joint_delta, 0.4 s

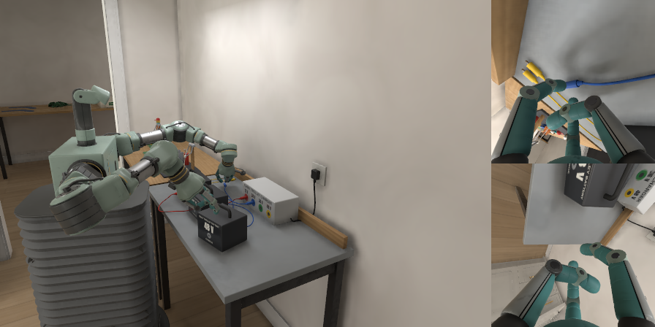R joints 136 76 -114 132 -119 87 -159, 447 -332 214, 56 10 -82, 81 14 57, 31, tips 0 29 102, 18 11 147, -18 11 147. L joints 98 31 -116 71 -134 110 -85, 599 366 31, -1 49 -87, 2 -87 -49, 31, tips 0 -28 102, 19 -10 146, -19 -10 146. Torso joints 259. Base. Camera 355 -1284 685, 20 93 -31, 98 -21 1

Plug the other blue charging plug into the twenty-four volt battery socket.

R500500500500500500500501t500500499i500500500m500500500 L476496504491496481516499t500500500i500500500m500500499 B500500500
